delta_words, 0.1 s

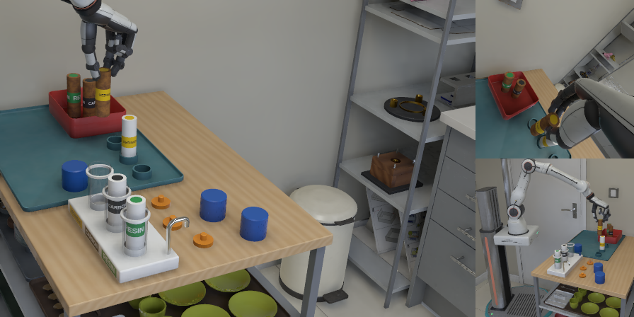R -274 684 1753, 0 100 -1, 53 1 85, 29, tips 21 41 176, 33 91 178, 9 92 178, -14 61 79, -31 59 73. Base. Camera 915, 4 46 89, 100 -8 0

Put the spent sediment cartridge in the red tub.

R left 7 down 10 away 52 tipaway 1 ccw 2 close 15t501511498i499494499m500495499r500500500l501500501 B500500500
